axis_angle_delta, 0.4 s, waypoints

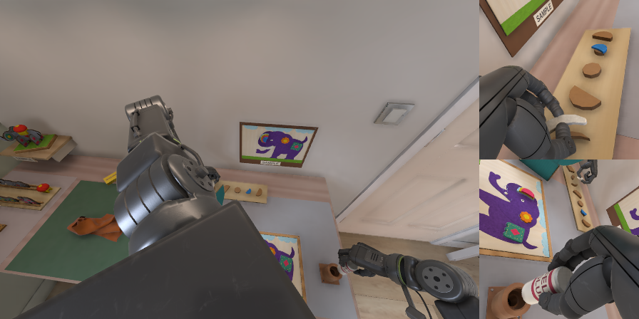R 419 -10 155, 0 0 -100, -30 95 0, 22, tips 13 21 104, 20 55 104, 5 56 105, -9 36 47, -18 35 42. L 224 524 42, 3 -40 -91, -100 -7 0, 2, tips 14 -27 90, 16 -46 92, 5 -37 53, -8 -34 48, -18 -34 44. Base. Head 59 49. Camera 93 69 745, 34 56 -75, 86 -52 0

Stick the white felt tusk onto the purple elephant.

right position: 0.0 0.0 0.0; gripper: 0.7; thumb: 0.1 0.9 -0.2; index: -0.1 -0.4 -0.1; middle: 0.0 -0.5 -0.2; ring: 0.0 0.0 0.1; little: 0.0 0.0 0.0
left position: 1.4 -0.7 1.3; rotation: -0.14 -0.08 -0.99 2.1; gripper: 0.0; thumb: 0.1 -0.4 -0.2; index: 0.0 0.4 -0.2; middle: 0.0 0.0 0.0; ring: -0.1 -0.1 -0.1; little: 0.0 -0.1 -0.1
base: 0.0 0.0 0.0
